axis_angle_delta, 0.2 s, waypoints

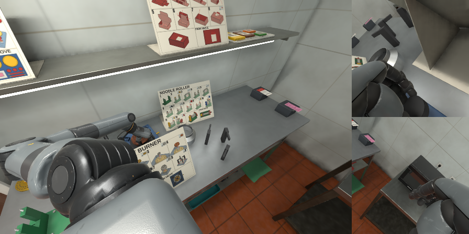R 511 -330 586, 0 0 -100, 100 0 0, 96, tips 17 -13 122, 29 106 123, 6 107 125, -18 107 121. L 235 565 96, -1 1 -100, -91 42 1, 32, tips 17 -21 123, 26 -70 125, 6 -68 124, -13 -41 57. Base. Head 54 43. Camera 98 67 767, 43 60 -68, 81 -58 0

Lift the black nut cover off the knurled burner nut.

right position: 0.0 0.0 0.0; thumb: 0.0 0.0 0.0
left position: -0.1 -0.1 -3.0; rotation: 0.93 -0.35 -0.06 0.1; gripper: 1.7; thumb: 0.3 -2.4 -0.7; index: -0.1 1.3 -0.4; middle: 0.0 1.2 -0.5; ring: 0.0 -0.2 -0.1
base: 0.0 0.0 0.0
